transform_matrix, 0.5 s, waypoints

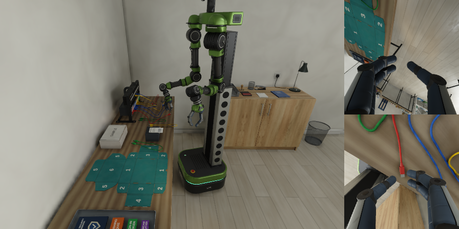R 323 -196 847, -6 -4 -100, 47 -88 0, 23, tips 0 -20 146, 12 20 147, -12 20 146. L 281 428 1021, 33 34 -88, -94 6 -33, 22, tips 0 20 146, 12 -19 147, -12 -19 147. Base. Camera 702 1517 1706, -21 -86 -46, -97 24 -1
right matrix: 0.881 0.469 -0.064 0.323 0.468 -0.883 -0.040 -0.196 -0.075 0.005 -0.997 0.847; gripper: 0.023; thumb: 0.000 -0.020 0.146; index: 0.012 0.020 0.147; middle: -0.012 0.020 0.146
left matrix: 0.061 -0.941 0.333 0.281 -0.937 0.061 0.344 0.428 -0.344 -0.332 -0.878 1.021; gripper: 0.022; thumb: 0.000 0.020 0.146; index: 0.012 -0.019 0.147; middle: -0.012 -0.019 0.147
base: 0.000 0.000 0.000

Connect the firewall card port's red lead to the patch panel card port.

right matrix: 0.879 0.474 -0.048 0.326 0.471 -0.879 -0.068 -0.197 -0.074 0.038 -0.997 0.797; thumb: 0.000 -0.021 0.146; middle: -0.012 0.020 0.147
left matrix: 0.061 -0.941 0.333 0.282 -0.937 0.061 0.343 0.428 -0.343 -0.332 -0.878 1.021
